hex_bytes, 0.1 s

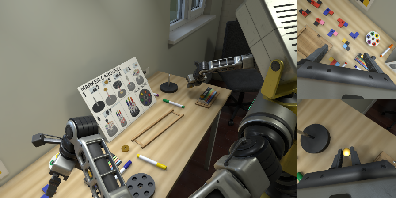R 256 687 1169, -19 83 53, 95 1 33, 24. L -271 511 380, -50 87 6, 12 0 99, 110. Base. Camera 732, -2 56 83, 100 3 0

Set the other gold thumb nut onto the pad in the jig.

7CD89C7267877FE89EDB5800800800800800800000800800800
